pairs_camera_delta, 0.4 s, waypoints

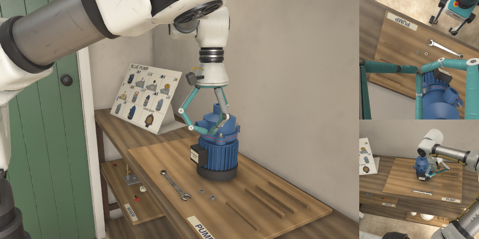R 79 57 734, 1 97 25, -35 -23 91, 9, tips 0 -10 166, 10 5 168, -10 6 168. Camera 460, 1 -95 -31

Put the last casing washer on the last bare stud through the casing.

position x=-8 y=-93 z=+89 rotation rx=-3.1 ry=+14.9 rz=+2.8 grip=-9 thumb thumb_x=+0 thumb_y=+3 thumb_z=-1 index index_x=-7 index_y=-2 index_z=-3 middle middle_x=+7 middle_y=-2 middle_z=-3
